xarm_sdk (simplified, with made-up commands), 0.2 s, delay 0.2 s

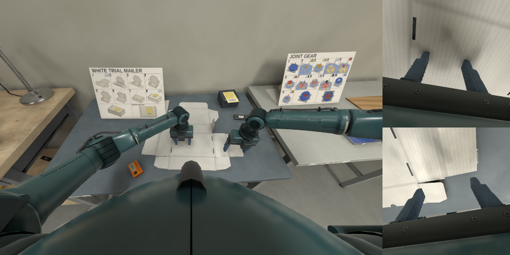R 414 -207 73, 0 11 -99, -1 -99 -11, 85. L 492 46 15, 0 0 -100, -1 -100 0, 60. Base. Head 0 50. Camera 104 0 601, 65 0 -76, 0 -100 0
right.set_servo_cartesian([414.4, -207.4, 73.0, -173.9, 0.0, -0.5])
right.set_gripper_position(656)
left.set_servo_cartesian([492.4, 46.1, 14.8, -180.0, -0.2, -0.7])
left.set_gripper_position(465)
base.move(0.0, 0.0, 0.0)
head.move(0.0, 49.9)

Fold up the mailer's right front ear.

right.set_servo_cartesian([386.3, -174.1, 59.9, -173.8, 0.3, -0.4])
left.set_servo_cartesian([490.3, 47.5, 3.8, -179.8, 0.3, -0.5])
